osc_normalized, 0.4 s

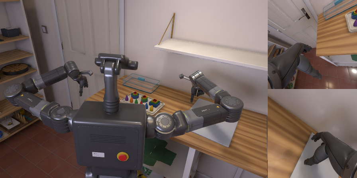R 517 -477 88, 0 0 -100, 87 -50 0, 84, tips 15 -3 125, 24 96 125, 6 97 126, -10 41 66, -22 39 60. L 447 270 136, 0 0 -100, -100 0 0, 96, tips 15 12 123, 21 -106 124, 4 -106 125, -13 -107 122, -28 -104 102. Base. Camera -617 -130 758, 87 5 -49, 8 -100 2

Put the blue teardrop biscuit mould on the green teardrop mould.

[0.020, -0.684, -0.040, 0.003, -0.006, 0.016, -0.76, 0.000, 0.000, 0.000, 0.000, 0.000, 0.000, 0.000, 0.000, 0.000, 0.000, 0.000, 0.000, 0.000, 0.000, 0.000, 0.000, -0.002, 0.001, 0.000, 0.000, 0.000, -1.00, 0.000, 0.000, 0.000, 0.000, 0.000, 0.000, 0.000, 0.000, 0.000, 0.000, 0.000, 0.000, 0.000, 0.000, 0.000, 0.000, 0.000, 0.000]
